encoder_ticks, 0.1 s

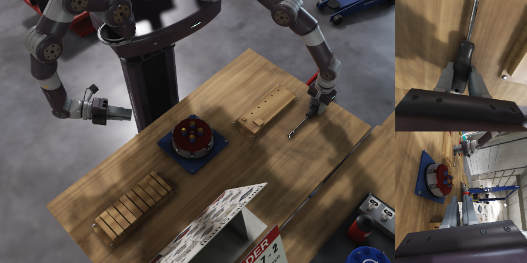R joints 81 48 70 63 -135 -78 90, 232 -280 1038, 57 80 -20, 12 16 98, 12. L joints 25 91 14 36 0 40 77, 514 401 865, -1 0 -100, -98 -21 1, 33. Torso joints 930. Base. Camera 1092 -546 2173, -48 31 -82, 57 82 -2
2965,2596,2842,2765,511,1161,3067,12,2334,3086,2203,2454,2047,2504,2925,33,930,0,0,2048

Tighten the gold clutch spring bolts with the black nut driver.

2966,2596,2842,2765,509,1161,3067,12,2334,3031,2231,2495,2049,2487,2920,23,930,0,0,2048
